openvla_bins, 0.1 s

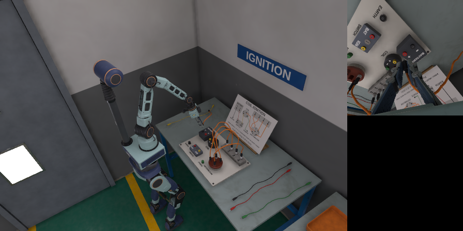R 217 69 1934, 43 68 59, 3 -66 75, 14. Base. Camera 1518, -14 -75 -65

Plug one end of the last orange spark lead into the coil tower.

145 141 123 128 144 122 0 128 128 128
